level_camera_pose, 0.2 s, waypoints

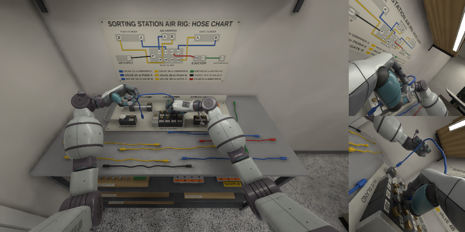R -20 594 638, -48 74 47, -85 -52 -5, 0, tips 20 56 150, 33 63 153, 7 68 153. L -178 421 531, 92 21 -32, -37 21 -91, 0, tips 24 -47 134, 28 -65 136, 9 -56 78. Base. Head 0 45. Camera 663, 0 71 71, 100 0 0
R495649410452574547415448495000t500500500i500500500m500500500 L456605383592521468463521409000t500500500i500500500m500500500 B500500500 E500500

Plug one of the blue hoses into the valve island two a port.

R494651410452575546415448495000t504519492i497491496m500488494 L455606383592520467463521409000t504478486i505521484m500500501
